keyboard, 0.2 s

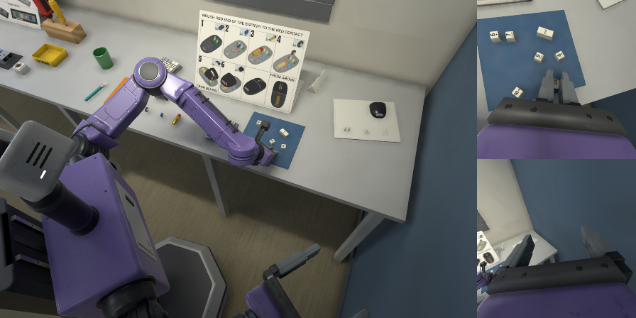R 109 473 72, 87 7 49, 50 -6 -87, 94. L 60 878 558, 47 77 44, 69 0 -73, 15. Camera 915, -5 85 52, 100 6 0

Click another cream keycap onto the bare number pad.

L> a23 r27 w17 q3 x5
